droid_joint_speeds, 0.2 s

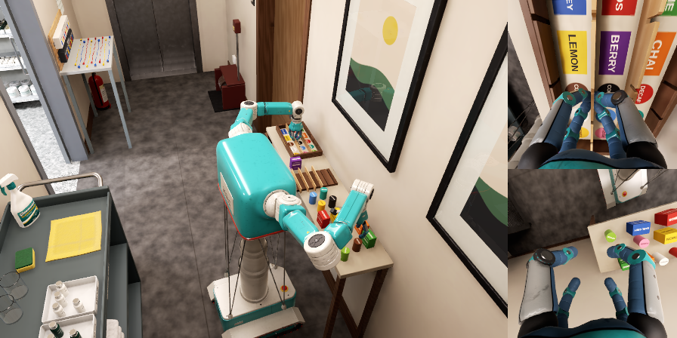R joints 82 116 -59 133 120 -95 15, 263 -411 1130, 0 -1 -100, 91 41 0, 59, tips 0 -36 123, 36 0 123, 0 36 123, -36 0 123. L joints 42 74 -41 83 -98 88 54, 458 513 900, -2 0 -100, 77 64 -2, 2, tips 0 8 121, 7 0 122, 0 -8 122, -9 0 122. Torso joints 461. Base. Camera -431 -1201 2276, 26 72 -65, 94 -34 -1

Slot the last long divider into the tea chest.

[0.00, 0.00, 0.00, 0.00, 0.00, 0.00, 0.00, 0.53, 0.000, 0.000, 0.000, 0.000, 0.000, 0.000, 0.000, 0.000, 0.000, 0.000, 0.000, 0.000, -0.02, -0.02, -0.01, -0.02, -0.02, -0.03, -0.01, 1.00, 0.000, 0.005, 0.005, 0.000, 0.000, 0.000, 0.000, -0.002, 0.007, 0.000, 0.000, -0.005, 0.000, 0.000, 0.000, 0.00]
